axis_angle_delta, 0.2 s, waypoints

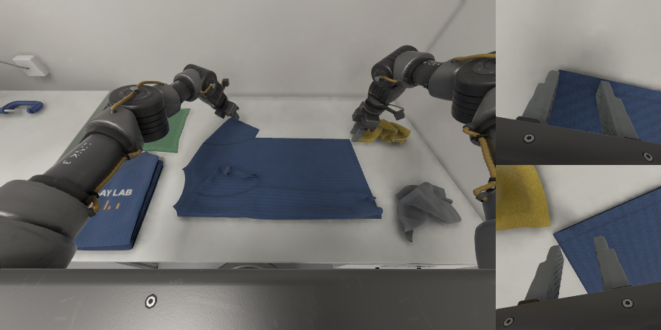R 643 -432 818, -1 1 -100, -98 22 1, 35. L 786 72 800, 44 -28 -85, -54 -84 0, 42. Base. Head 0 55. Camera 122 1 1351, 57 0 -82, 0 -100 0

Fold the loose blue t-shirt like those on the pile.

right position: 0.9 -0.1 -1.7; rotation: 0.00 0.00 1.00 8.0
left position: 0.5 -0.1 -0.6; rotation: 0.62 -0.63 0.46 0.2; gripper: 4.2
base: 0.0 0.0 0.0
head: 0.1 0.0
